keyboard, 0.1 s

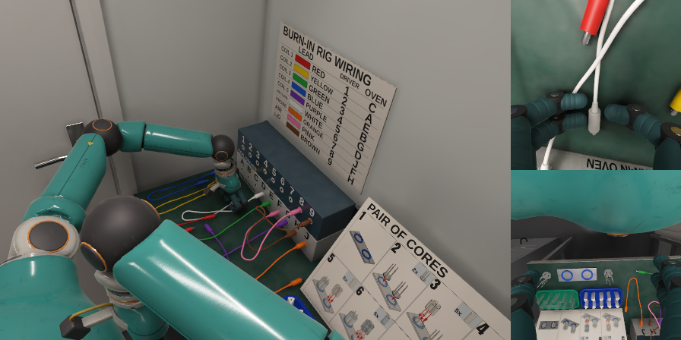R -108 514 231, 0 100 0, -52 0 85, 126, tips 0 -75 146, 12 74 147, -12 74 147. L -25 839 823, 13 99 6, -66 4 75, 17, tips 0 18 130, 12 -17 130, -12 -17 130. Base. Camera 840, 4 64 76, 100 -6 0

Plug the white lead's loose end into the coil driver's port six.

-
